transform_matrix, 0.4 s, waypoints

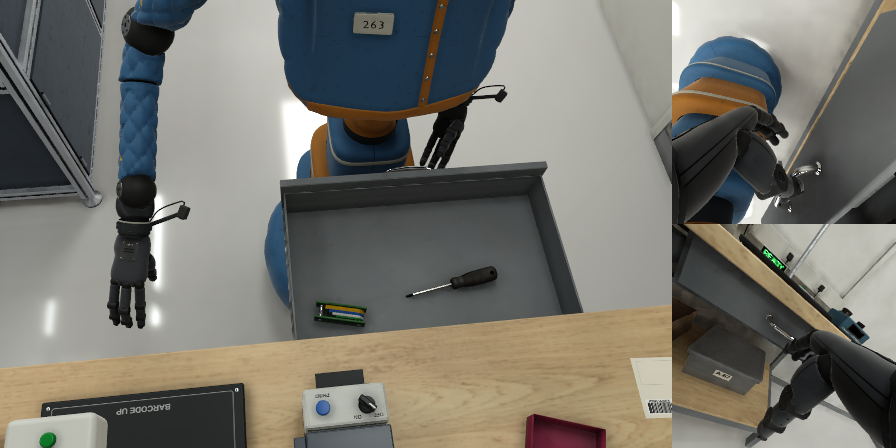R 390 -512 46, 34 -6 -94, 92 -19 34, 96, tips 17 -13 122, 29 106 123, 6 107 124, -18 107 121. L 111 147 43, 84 -52 -14, 12 -7 99, 64, tips 17 -7 123, 27 -87 125, 6 -87 124, -16 -87 121. Camera 837 -227 1208, -44 9 -89, 11 99 5
right matrix: 0.201 0.919 0.338 0.390 0.980 -0.191 -0.064 -0.512 0.005 0.344 -0.939 0.046; gripper: 0.096; thumb: 0.017 -0.013 0.122; index: 0.029 0.106 0.123; middle: 0.006 0.107 0.124; ring: -0.018 0.107 0.121
left matrix: 0.528 0.120 0.841 0.111 0.849 -0.071 -0.523 0.147 -0.003 0.990 -0.139 0.043; gripper: 0.064; thumb: 0.017 -0.007 0.123; index: 0.027 -0.087 0.125; middle: 0.006 -0.087 0.124; ring: -0.016 -0.087 0.121

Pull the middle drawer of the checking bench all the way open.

right matrix: 0.202 0.920 0.337 0.391 0.979 -0.191 -0.064 -0.511 0.005 0.343 -0.939 0.045; index: 0.029 0.106 0.124; middle: 0.006 0.108 0.124
left matrix: 0.532 0.115 0.839 0.089 0.847 -0.081 -0.526 0.173 0.007 0.990 -0.141 0.039; gripper: 0.073; thumb: 0.017 -0.002 0.124; index: 0.028 -0.091 0.125; middle: 0.006 -0.092 0.125; ring: -0.017 -0.092 0.121
